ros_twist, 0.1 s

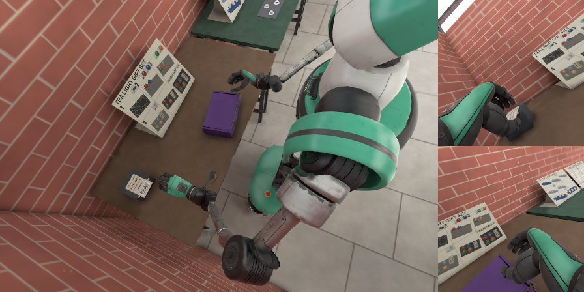R 436 -180 956, 72 50 -48, 62 -77 13, 36, tips 15 21 125, 21 73 126, 4 72 125, -12 73 122, -27 75 109. L 510 360 943, 76 0 -65, -65 1 -76, 30, tips 15 -24 125, 21 -69 125, 4 -70 125, -12 -70 121, -27 -72 109. Base. Camera 116 399 1784, 27 -29 -92, -90 -41 -14

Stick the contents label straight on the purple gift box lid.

right_twist: {linear: {x: 0.000, y: 0.000, z: 0.000}, angular: {x: 0.00, y: 0.00, z: 0.00}}
right_gripper: {position: 0.037}
right_thumb: {thumb_x: 0.000, thumb_y: 0.000, thumb_z: 0.000}
right_index: {index_x: 0.000, index_y: 0.000, index_z: 0.000}
right_middle: {middle_x: 0.000, middle_y: 0.000, middle_z: 0.000}
right_ring: {ring_x: 0.000, ring_y: 0.000, ring_z: 0.000}
right_little: {little_x: 0.000, little_y: 0.000, little_z: 0.000}
left_twist: {linear: {x: 0.000, y: 0.000, z: 0.000}, angular: {x: 0.00, y: 0.00, z: 0.00}}
left_gripper: {position: 0.030}
left_thumb: {thumb_x: 0.000, thumb_y: 0.000, thumb_z: 0.000}
left_index: {index_x: 0.000, index_y: 0.000, index_z: 0.000}
left_middle: {middle_x: 0.000, middle_y: 0.000, middle_z: 0.000}
left_ring: {ring_x: 0.000, ring_y: 0.000, ring_z: 0.000}
left_little: {little_x: 0.000, little_y: 0.000, little_z: 0.000}
cmd_vel: {linear: {x: 0.135, y: 0.201}, angular: {z: 0.03}}
